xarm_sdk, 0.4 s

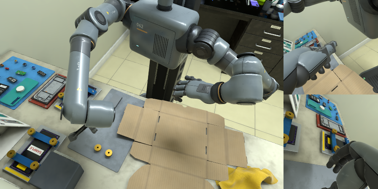R 568 19 912, -1 0 -100, -32 -95 0, 42, tips 17 17 123, 26 76 124, 6 76 125, -13 40 67. L 296 288 1003, -20 -11 -97, -12 99 -9, 0, tips 67 -95 79, 27 -81 105, 6 -85 111, -16 -79 106. Camera 755 349 1516, -55 -33 -77, -57 82 5
right.set_servo_cartesian([567.9, 18.9, 911.8, 179.8, 0.8, -18.6])
right.set_gripper_position(374)
right.move_thumb(16.5, 17.4, 123.4)
right.move_index(26.2, 76.2, 124.3)
right.move_middle(5.6, 76.2, 124.5)
right.move_ring(-13.1, 40.4, 66.5)
left.set_servo_cartesian([296.4, 287.5, 1003.1, -174.7, -12.2, -174.5])
left.set_gripper_position(0)
left.move_thumb(67.2, -94.8, 79.5)
left.move_index(27.2, -81.1, 104.8)
left.move_middle(5.6, -84.7, 111.2)
left.move_ring(-15.8, -78.9, 105.9)

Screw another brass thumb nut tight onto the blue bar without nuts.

right.set_servo_cartesian([590.7, 58.6, 909.4, 180.4, 0.7, 28.1])
right.set_gripper_position(373)
right.move_thumb(16.3, 17.6, 123.4)
right.move_index(25.8, 76.3, 124.3)
right.move_middle(5.6, 75.6, 124.4)
right.move_ring(-13.3, 40.5, 66.2)
left.set_servo_cartesian([296.4, 287.2, 1003.3, -174.7, -12.1, -174.5])
left.move_thumb(66.6, -95.1, 79.3)
left.move_index(27.7, -80.7, 105.2)
left.move_middle(5.6, -84.9, 111.2)
left.move_ring(-15.8, -79.0, 105.2)
